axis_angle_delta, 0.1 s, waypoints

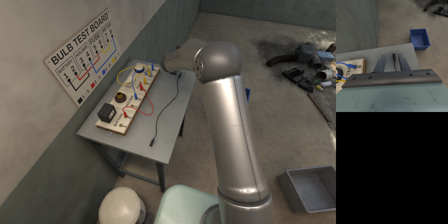R 708 341 918, 75 0 -66, -5 -100 -5, 37. Camera 1 173 1504, 55 18 -81, 31 -95 0

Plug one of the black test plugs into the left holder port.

position: 0.7 -0.4 -3.1; rotation: -0.68 -0.43 0.59 3.7
